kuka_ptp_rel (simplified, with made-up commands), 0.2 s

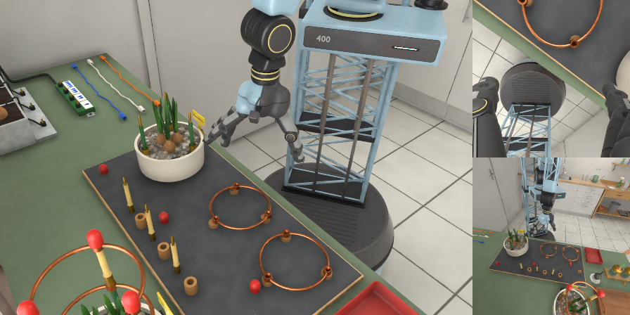R joints 8 30 -11 137 24 13 49, 475 -136 118, 1 -1 -100, 0 -100 1, 152, tips 0 -92 176, 30 124 157, 0 90 178, -30 124 157. Torso joints 562. Camera 1207 55 684, -74 -26 -62, -32 95 -1

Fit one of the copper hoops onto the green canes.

PTP_REL {A1 -1.30, A2 3.37, A3 -0.19, A4 -5.93, A5 -2.37, A6 3.04, A7 -1.61}
